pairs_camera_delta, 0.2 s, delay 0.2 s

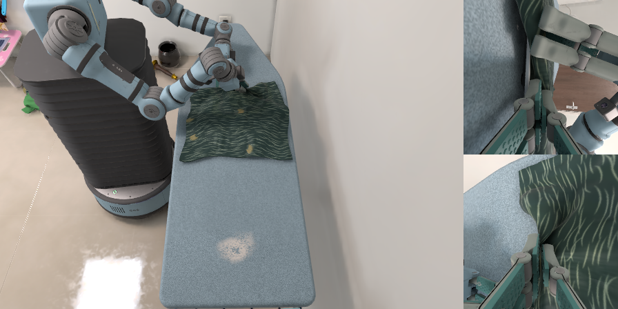R 34 -228 1152, 36 14 92, 9 98 -18, 2. L -34 -240 1171, -1 92 -38, -4 -38 -92, 0. Camera 1735, 1 -57 -82

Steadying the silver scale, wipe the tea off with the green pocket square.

R: position x=-15 y=+4 z=+2 rotation rx=+0.1 ry=+0.0 rz=+0.1 grip=-1 | L: position x=+1 y=+1 z=+2 rotation rx=+0.3 ry=+0.0 rz=-0.1
